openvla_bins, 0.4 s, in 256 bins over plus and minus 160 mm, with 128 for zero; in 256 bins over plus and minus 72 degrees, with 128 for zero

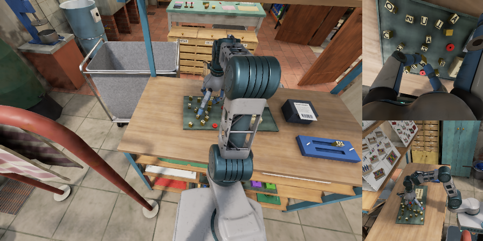R 157 -110 771, 0 61 79, 84 44 -34, 13, tips 0 -17 157, 126 0 136, 0 16 158, -126 0 136. Base. Camera 651, 0 -61 -79

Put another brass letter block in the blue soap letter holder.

208 161 103 128 103 96 0 128 128 128 128 128 128 128 128 128 128 128 128 128 128 128
